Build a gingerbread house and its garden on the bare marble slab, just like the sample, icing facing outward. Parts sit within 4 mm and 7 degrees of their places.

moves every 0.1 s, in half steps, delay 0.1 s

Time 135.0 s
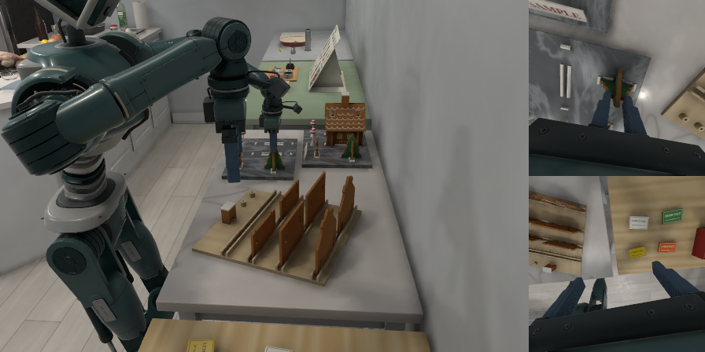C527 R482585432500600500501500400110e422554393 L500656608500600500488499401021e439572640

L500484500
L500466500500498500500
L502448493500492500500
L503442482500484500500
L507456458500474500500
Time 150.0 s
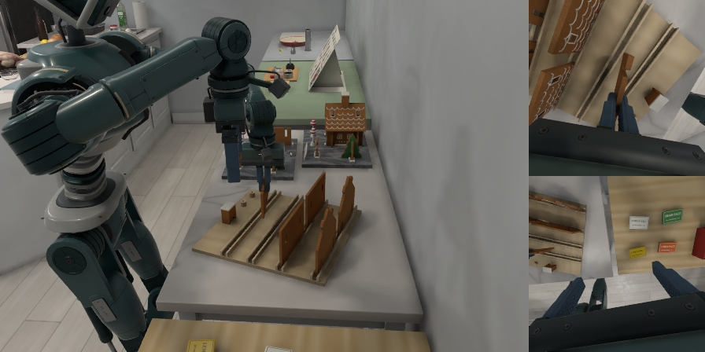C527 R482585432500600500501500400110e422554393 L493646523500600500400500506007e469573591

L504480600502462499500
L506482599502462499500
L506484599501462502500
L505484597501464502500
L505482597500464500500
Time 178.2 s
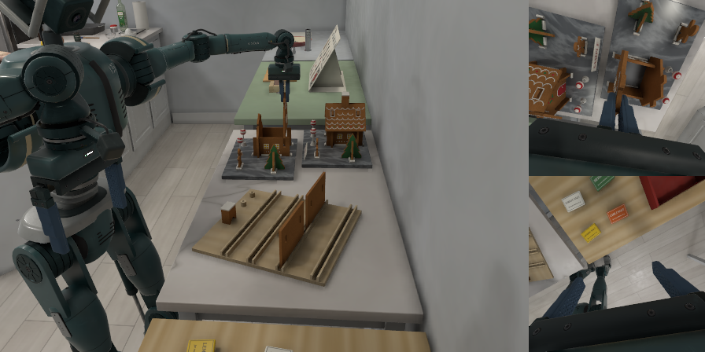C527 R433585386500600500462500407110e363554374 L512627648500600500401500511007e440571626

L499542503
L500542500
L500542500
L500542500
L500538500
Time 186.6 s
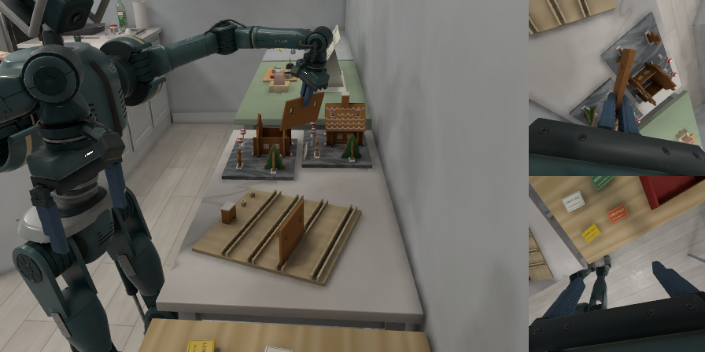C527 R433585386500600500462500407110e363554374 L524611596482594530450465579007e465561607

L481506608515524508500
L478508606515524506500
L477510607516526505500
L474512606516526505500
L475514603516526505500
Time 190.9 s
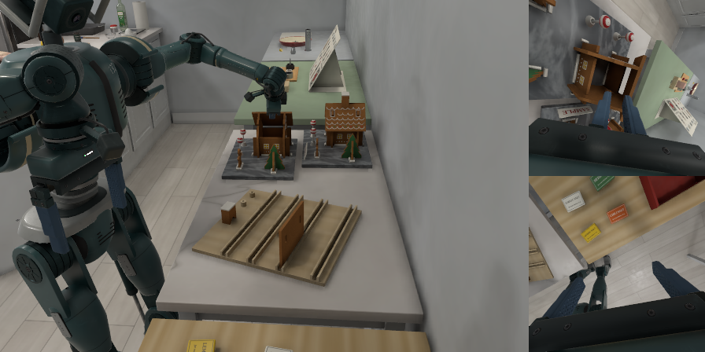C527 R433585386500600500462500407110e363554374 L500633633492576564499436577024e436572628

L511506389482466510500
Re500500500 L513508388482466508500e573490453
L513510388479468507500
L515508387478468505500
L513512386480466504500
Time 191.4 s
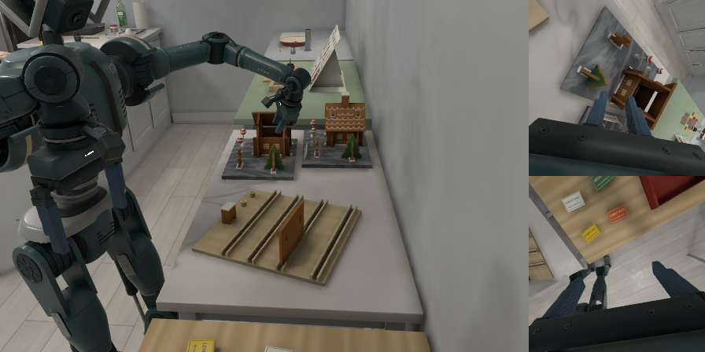C527 R433585386500600500462500407110e363554374 L503635602468584543478449583030e456570616

L514512390480468504500
L517512387480468503500
L518512389479468501500
L517512387478468499500e531502460
L518514389478468497500
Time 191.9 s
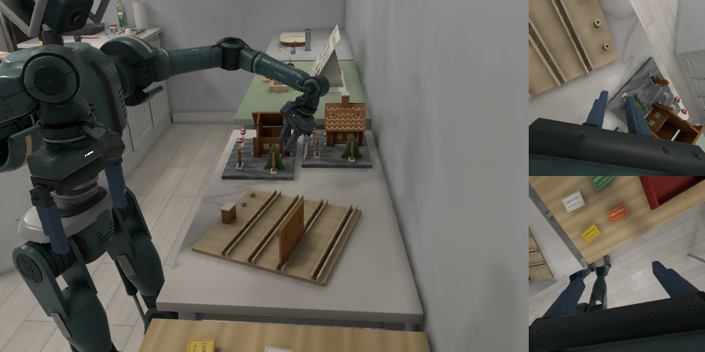C527 R433585386500600500462500407110e363554374 L508638571456589515454464581030e469572603

L521514386480468496500
L521514386480468496500
L520514388479468494500
L520516390480468492500
L522518389480468490500
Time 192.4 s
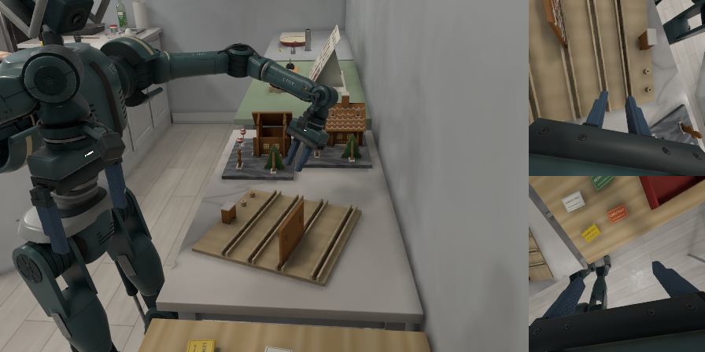C527 R433585386500600500462500407110e363554374 L513642540460590485430480569030e476575592

L520522390482468489500
L518526397484468489500
L515528406484472489500e506516479
L509532432486478490500e505516484
L503530459491484492500e499512496
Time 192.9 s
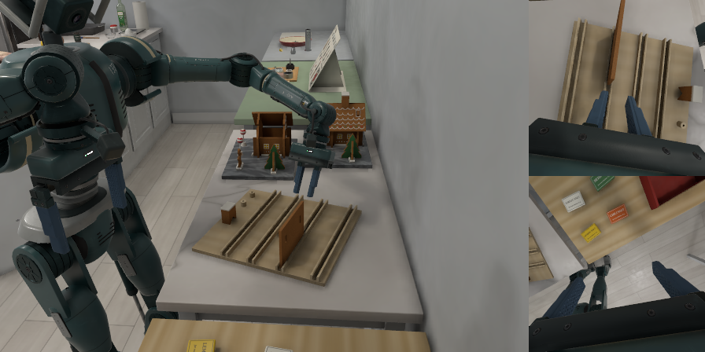C527 R433585386500600500462500407110e363554374 L518648512475589461412497548030e479581584

L500518481
hold
hold
L501500502
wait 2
L499512496
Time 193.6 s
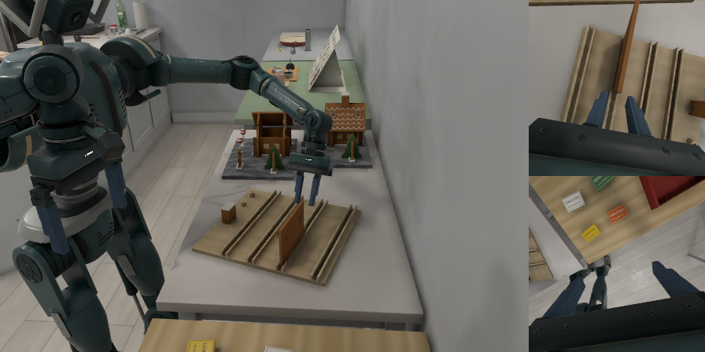C527 R433585386500600500462500407110e363554374 L518651508480588458410500543030e479582583

L495524491
L493532485
L492536484
L492532484
L494524489
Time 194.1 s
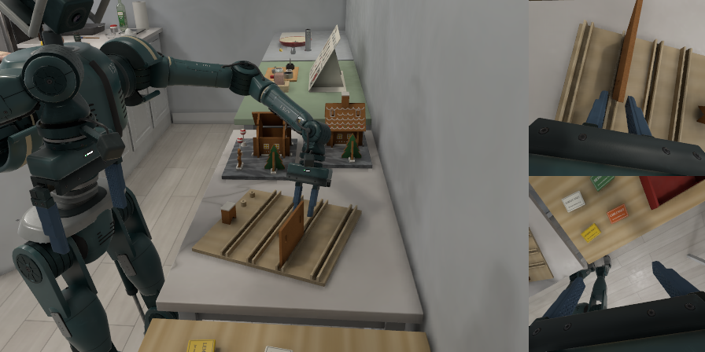C527 R433585386500600500462500407110e363554374 L517659505480588458410500543030e480586580

L496514493
hold
L500500500
L500500500500498500470
hold
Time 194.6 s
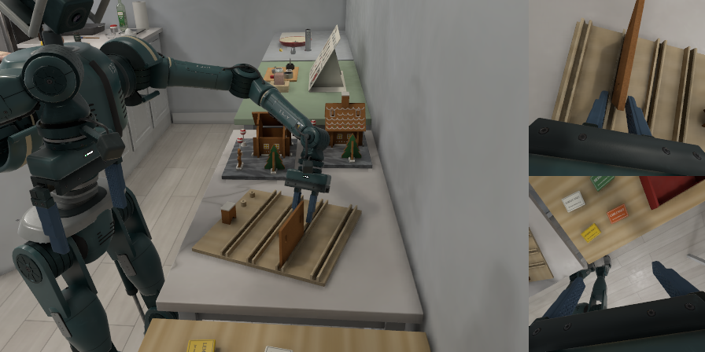C527 R433585386500600500462500407110e363554374 L516661503480588458410500543030e480587579

hold
hold
hold
hold
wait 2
L500484500
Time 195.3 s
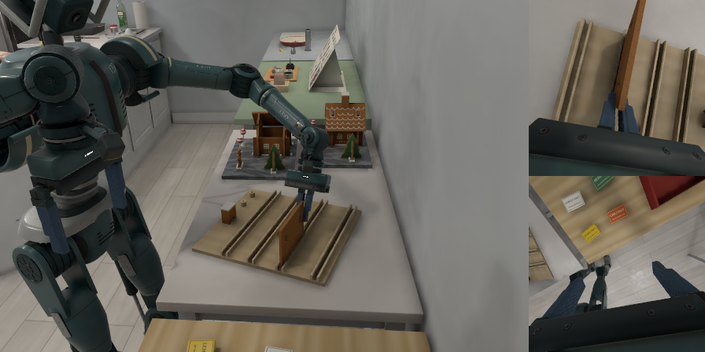C527 R433585386500600500462500407110e363554374 L516661503480588457409500542007e480587579

L501466502
L496448514501490504500
L491440530501478508500
L486448553502472512500
L478460568503468514500
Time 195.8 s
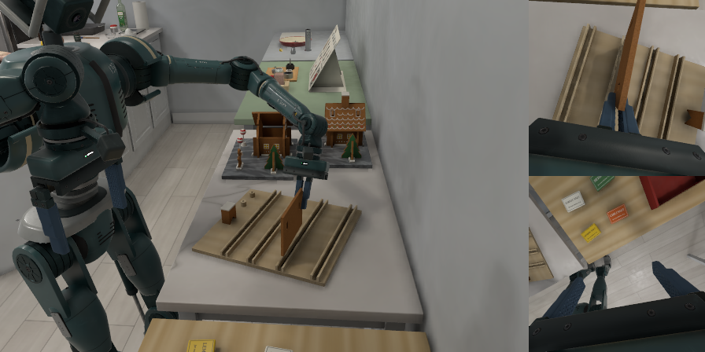C527 R433585386500600500462500407110e363554374 L515651507481588457406497535007e479582585

L475470578503466516500
L476476580501468516500
L476478580501468515500
L476482580501468515500
L475484582499466515500
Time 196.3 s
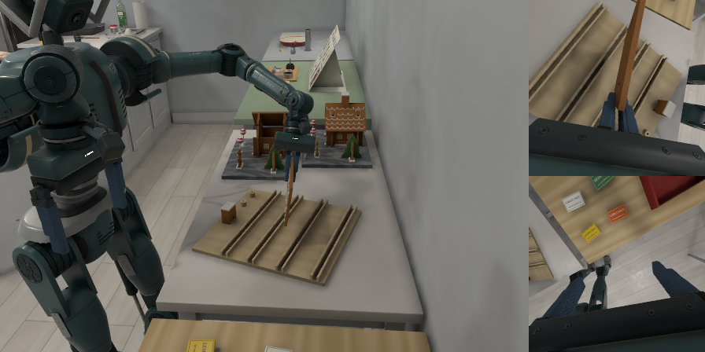C527 R433585386500600500462500407110e363554374 L509643528484587453401484504007e467577605

L474486580499466515500
L474486580499468515500
L476488580496468514500
L476490580494466515500
L475490582494466515500
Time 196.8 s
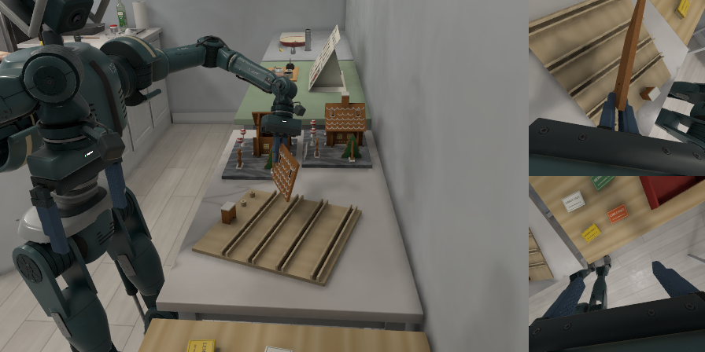C527 R433585386500600500462500407110e363554374 L502639550488584447408470473007e449573621

L477490582494468513500
L477490582494468513500
L477492582494466513500e430492525
L477494582493466511500e433494520
L477494583491466511500e434494518
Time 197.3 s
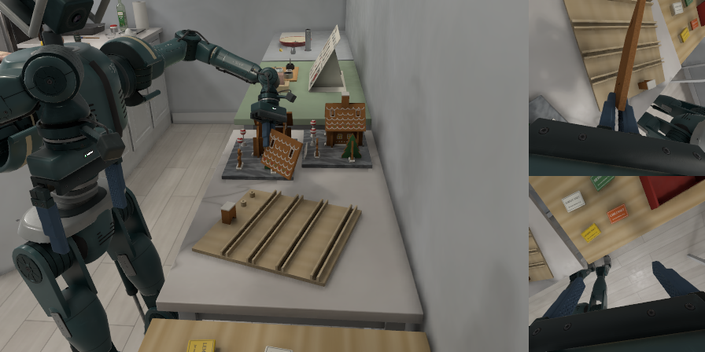C527 R433585386500600500462500407110e363555374 L495636572496580440426457448007e430570630

L477494583491468509500
L479496583491468509500
L478496581491466509500
L479496583488466508500
L480498585487466506500
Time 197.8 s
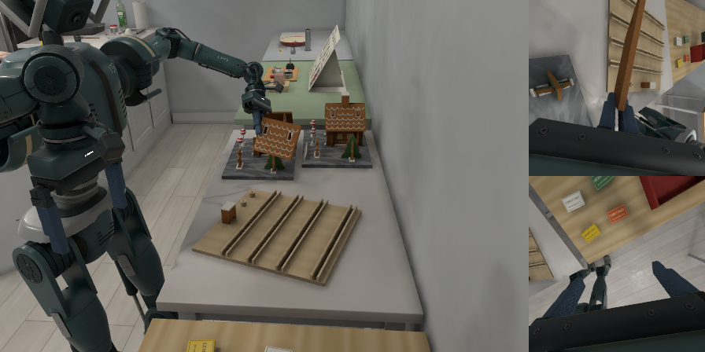C527 R433585386500600500462500407110e363554374 L489635595509574433450445432007e414568633

L481500582487468506500e460506501
L481502582487468506500
L482504584487466504500
L484508583489466504500
L489518580489468504500
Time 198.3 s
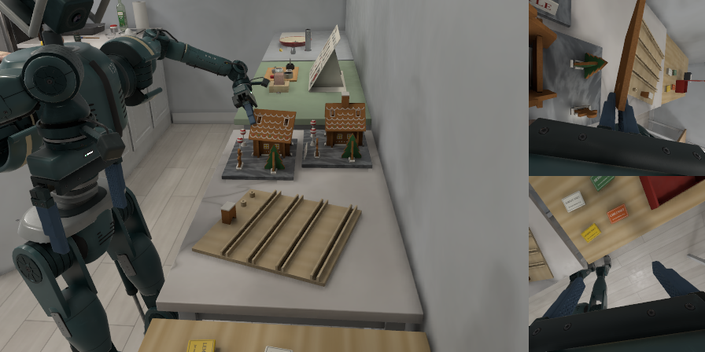C527 R433585386500600500462500407110e363554374 L483635618527566430477434429007e404569633

L494528571490472501500
L501530552494484500500
L503528535
L503516516
L501504504
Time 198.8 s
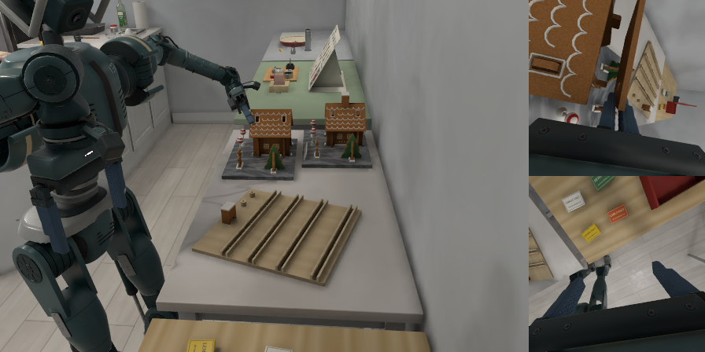C527 R433585386500600500462500407110e363554374 L482642635540561431492428431007e407574633

hold
hold
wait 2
L499506504
L499512509
L500514513
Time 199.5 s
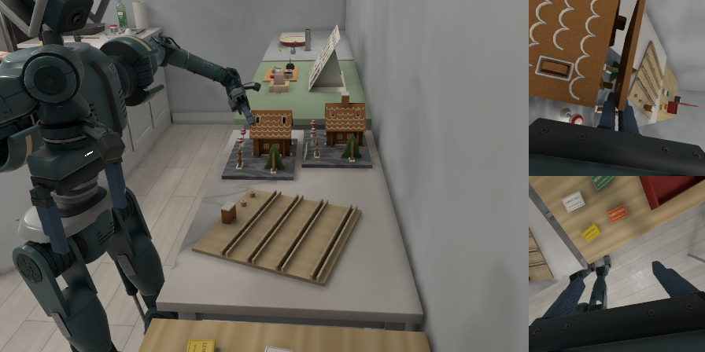C527 R433585386500600500462500407110e363554374 L482643636540561432492428431007e408574633

L500512513
L500510513
L501510510
hold
hold
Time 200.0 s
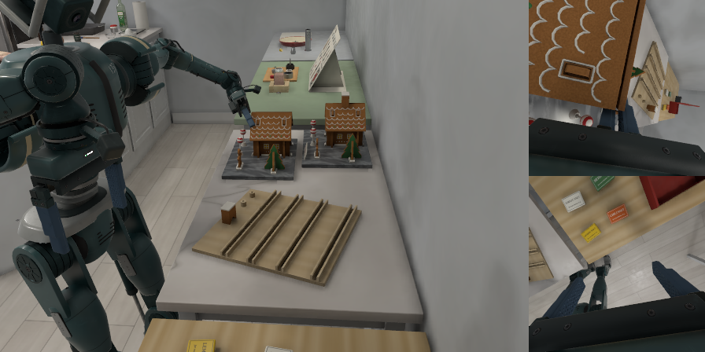C527 R433585386500600500462500407110e363554374 L483647639540561431492428431007e412577633

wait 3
L500502500
hold
hold
L500502500500500500510
hold
hold
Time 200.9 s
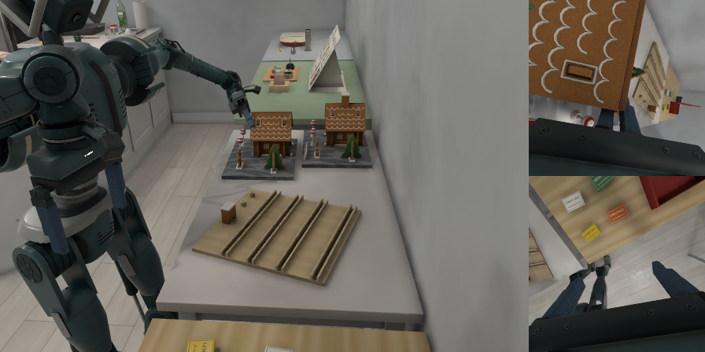C527 R433585386500600500462500407110e363554374 L483647639540561432492428431014e412577633

hold
L497494505
L491484516
L484476527
L480468534
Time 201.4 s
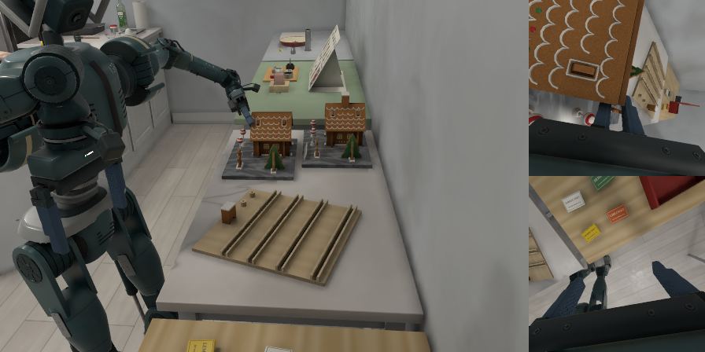C527 R433585386500600500462500407110e363554374 L481645642540561432492428431017e412576633

L473458545
L465446560
L469452552e506500498
L487476523e497512497
Le493520498
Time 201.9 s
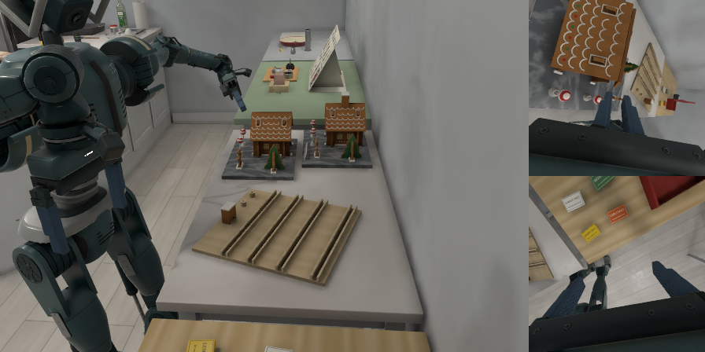C527 R433585386500600500462500407110e363554374 L474633654540561432492428431017e412575633

L504496501501498502535
L517480507506492504500
L533466504511484507500
L555476475514478510500
L568490444515476512500
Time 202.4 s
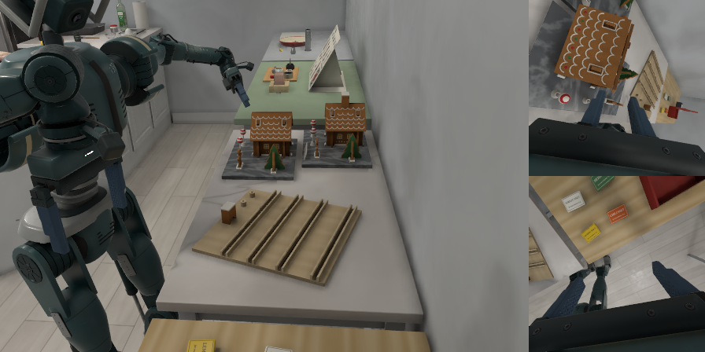C527 R433585386500600500462500407110e363554374 L479628654543567439501432426042e409573633

L568496425516476511500
L556498416515476512500
L546500409513476513500
L536500406513476513500
L525500403513476515500e506450492
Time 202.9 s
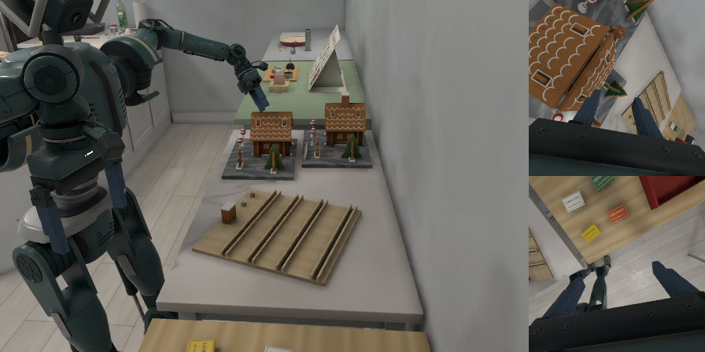C527 R433585386500600500462500407110e363554374 L495628632544580460526446420052e403561632

L517502399511478515500
L510502398509478514500
L503502394507478515500
L494502394506478517500
L489504396506478517500e551466483
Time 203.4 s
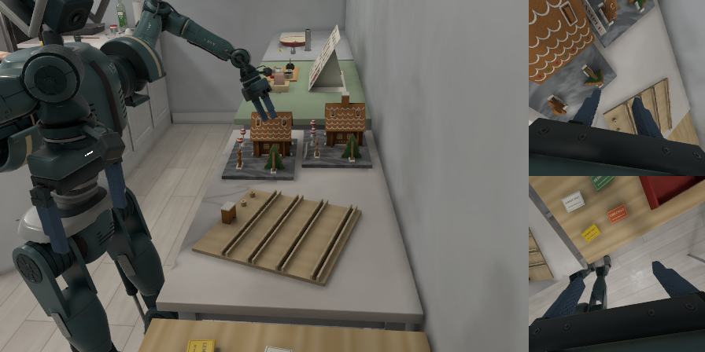C527 R433585386500600500462500407110e363554374 L498628604539590479550460423052e410545629

L482504396506478517500e551484487
L477504398506478517500e552504493
L472506398504480518500e555528501
L468506399504480518500e561554505
L464506398504480518500
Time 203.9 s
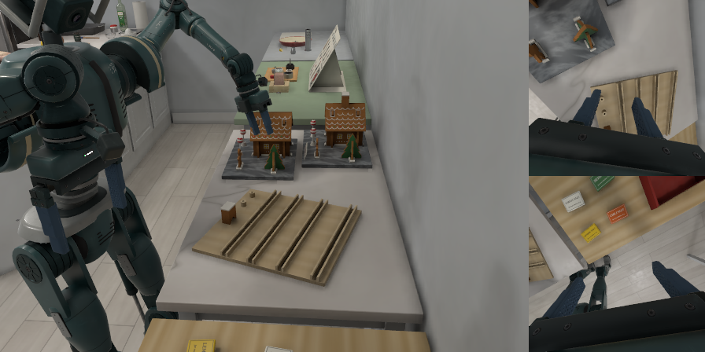C527 R433585386500600500462500407110e363554374 L492629576526596491569475432052e425543626

L461506401503482516500
L455508401503482516500
L451508404503482516500e580674461
L448510406504482518500e582658435
L446510406503484516500
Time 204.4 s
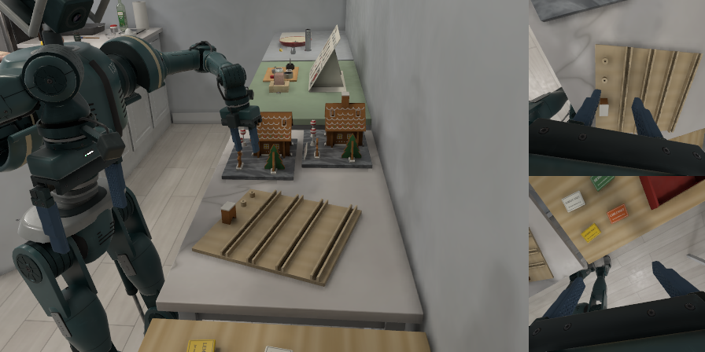C527 R433585386500600500462500407110e363554374 L480631549514599498583487446052e445579623

L442518408503484516500e569594410
L442528416503486514500e559554419
L460556444501490510500e528530453
L476584472500494506500e497530484
L489594493
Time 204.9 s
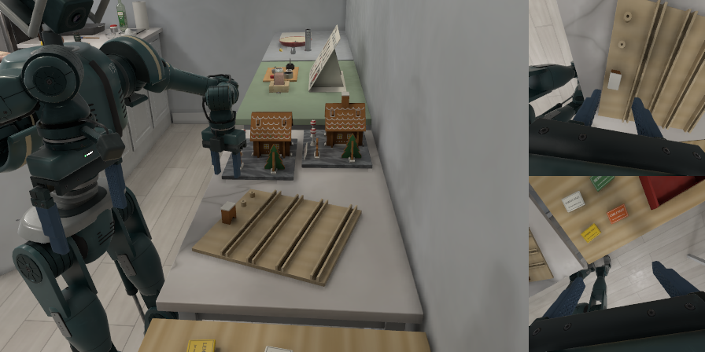C527 R433585386500600500462500407110e363554374 L467641529502600501590498457052e462601602

L496590499
L499568503
L499546503500500500500e484520501
L499524503
L500506500
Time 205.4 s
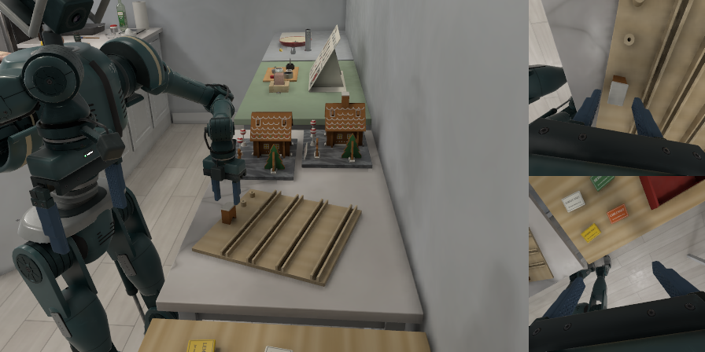C527 R433585386500600500462500407110e363554374 L466660529501600501590499457052e457608603

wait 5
L502498499
hold
L500500500
hold
hold
L500510500
